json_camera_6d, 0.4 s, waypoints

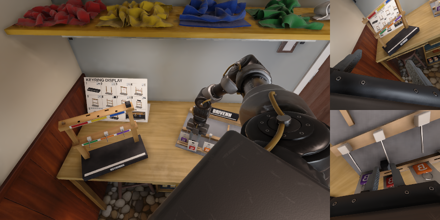R 167 168 926, -10 81 57, 88 34 -32, 29. L -304 371 419, -12 -47 88, 71 58 40, 110. Base. Head -45 46. Camera 827, 0 -70 -72
{"right": {"position": [0.167, 0.168, 0.926], "rotation": [0.456, -0.476, 0.752, 0.884, 0.335, -0.325], "gripper": 0.029}, "left": {"position": [-0.304, 0.371, 0.419], "rotation": [0.698, -0.666, -0.263, 0.707, 0.581, 0.404], "gripper": 0.110}, "base": [0.000, 0.000, 0.000], "head": [-0.786, 0.798]}

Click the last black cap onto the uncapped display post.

{"right": {"position": [0.165, 0.185, 0.938], "rotation": [0.452, -0.478, 0.753, 0.887, 0.333, -0.320], "gripper": 0.029}, "left": {"position": [-0.304, 0.371, 0.419], "rotation": [0.698, -0.666, -0.263, 0.707, 0.581, 0.405], "gripper": 0.110}, "base": [0.000, 0.000, 0.000], "head": [-0.788, 0.798]}
